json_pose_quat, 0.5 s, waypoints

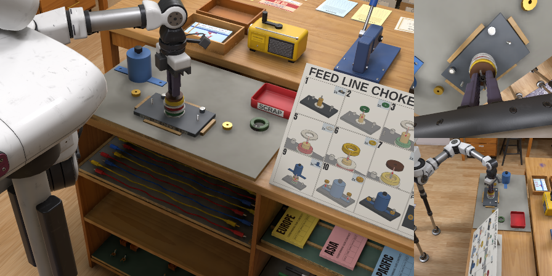R 739 99 101, 0 0 -100, -41 -91 0, 13. Base. Camera -223 -704 929, 64 46 -62, 59 -80 2
{"arm": {"position": [0.739, 0.099, 0.101], "rotation": [0.001, 0.977, -0.211, 0.001], "gripper": 0.013}, "base": [0.000, 0.000, 0.000]}

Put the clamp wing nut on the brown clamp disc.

{"arm": {"position": [0.739, 0.100, 0.102], "rotation": [0.002, 0.905, -0.426, 0.002], "gripper": 0.034}, "base": [-0.001, 0.001, 0.000]}
